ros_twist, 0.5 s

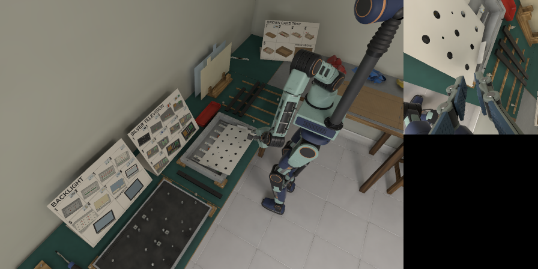R 256 274 127, 48 -53 -70, 55 -43 71, 17. Base. Camera 8 1225 1226, 35 -55 -76, -84 -54 0

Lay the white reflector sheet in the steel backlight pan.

twist: {linear: {x: 0.118, y: -0.102, z: -0.002}, angular: {x: 0.63, y: 0.60, z: -0.94}}
gripper: {position: 0.017}
cmd_vel: {linear: {x: 0.000, y: 0.000}, angular: {z: 0.000}}
